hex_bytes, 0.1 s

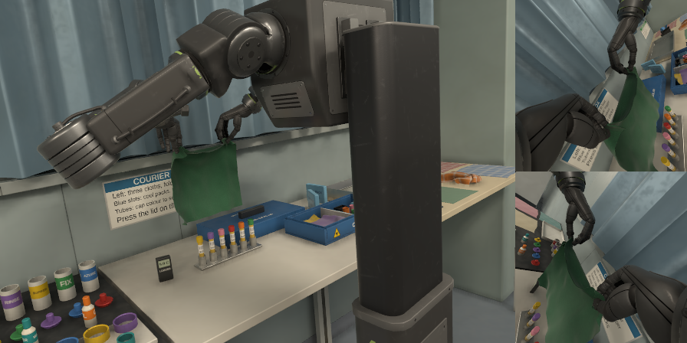R -103 110 1130, -27 96 3, -96 -27 10, 0, tips 14 39 101, 18 50 105, 3 52 105, -11 46 102, -23 47 92. L -231 109 1018, 1 96 26, -3 26 -96, 0, tips 14 -36 103, 18 -48 106, 3 -47 106, -10 -42 102, -23 -43 92. Base. Camera 473, -2 19 98, 99 10 0

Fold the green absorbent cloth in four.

7FD7927FC80A7E77FCFFF80080080080080080080080080080080080080080080087D807821800800800FFF800800800800800800800800800800800800800800800800800800
